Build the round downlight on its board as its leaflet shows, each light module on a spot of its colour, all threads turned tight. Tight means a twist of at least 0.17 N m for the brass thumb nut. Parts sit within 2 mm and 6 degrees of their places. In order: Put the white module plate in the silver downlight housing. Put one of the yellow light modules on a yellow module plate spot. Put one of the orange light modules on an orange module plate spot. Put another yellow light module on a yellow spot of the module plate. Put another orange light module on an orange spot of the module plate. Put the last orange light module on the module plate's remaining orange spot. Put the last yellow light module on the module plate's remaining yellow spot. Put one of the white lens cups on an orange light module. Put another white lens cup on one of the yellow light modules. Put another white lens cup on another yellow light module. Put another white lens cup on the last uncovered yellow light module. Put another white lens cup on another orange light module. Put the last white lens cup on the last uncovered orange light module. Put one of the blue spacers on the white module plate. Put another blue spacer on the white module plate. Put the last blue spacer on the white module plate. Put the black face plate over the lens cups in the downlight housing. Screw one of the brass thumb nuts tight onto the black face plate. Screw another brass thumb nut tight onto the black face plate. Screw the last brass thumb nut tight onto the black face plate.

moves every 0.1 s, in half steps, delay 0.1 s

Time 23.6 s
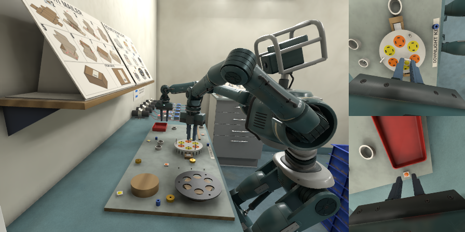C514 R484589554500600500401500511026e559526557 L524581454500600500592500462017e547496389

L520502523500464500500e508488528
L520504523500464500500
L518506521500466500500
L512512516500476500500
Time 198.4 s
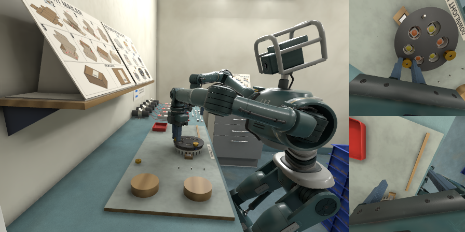C514 R531569519500600500589500545110e586510571 L505583456500600500552500415024e535523387

L500500500498588499500
L500500500498606499500
L500500500498610499500
L500500500500612500500
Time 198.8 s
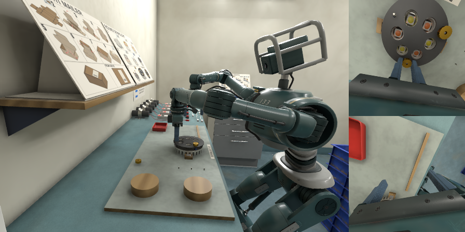C514 R531569519500600500589500545110e586510571 L505583456500600500491500400024e534525387

L500500500500604500500
L500500500500566500500e500498500
L500500500500472500500
hold
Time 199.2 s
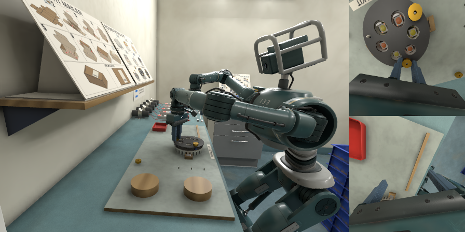C514 R531569519500600500589500545110e586510571 L505583456500600501440500420024e534527386

hold
hold
hold
L500500500500528500500
L500500500500558500500
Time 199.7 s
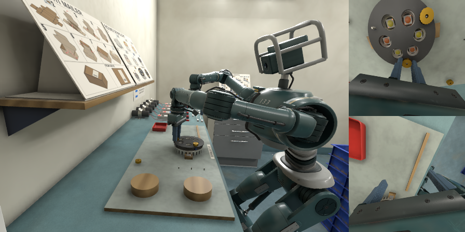C514 R531569519500600500589500545110e586510571 L505583456500600500455500411024e534526387

L500500500500572500500
L500500500500568500500
L500500500500542500500
L500500500500514500510
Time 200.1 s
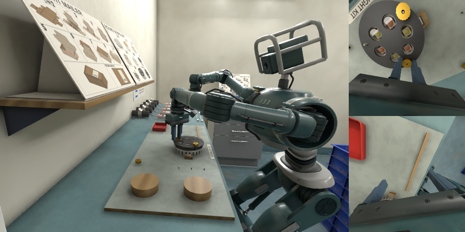C514 R531569519500600499589500545110e586510571 L505583456500600501420500440024e534528386

hold
hold
hold
L500498500
L500484500
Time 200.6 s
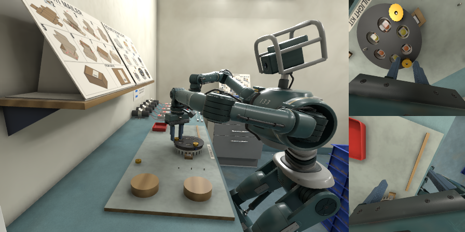C514 R531569519500600500589500545110e586510571 L505583456500600501416500445034e534528386

L497470497500496500500
L486474485499486502500
L473484473499474504500
L464492466499466504500
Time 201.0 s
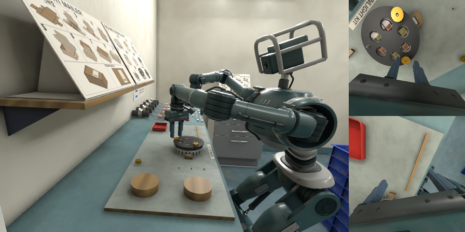C514 R531569519500600499589500545110e586510571 L504578455499600500419500441034e534526386

L462496464499462504500
L461500463499462507500
L461502463499464507500
L459504462500464506500
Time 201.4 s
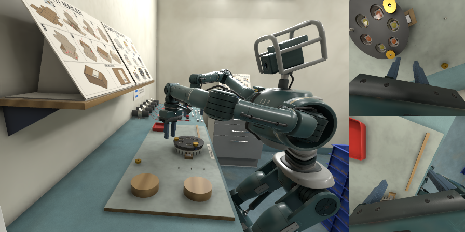C514 R531569519500600499589500545110e586510571 L495577447495600499438496422034e535525382

L459504462500464506500
L461506463500464506500
L461506463502462507500
L461506463502462507500
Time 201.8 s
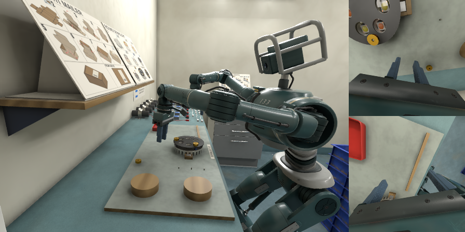C514 R531569519500600500589500545110e586510571 L487578439492600498462495408034e535526379

L461508463502464507500
L461510463502464507500
L461510463502464507500
L462510464502464507500
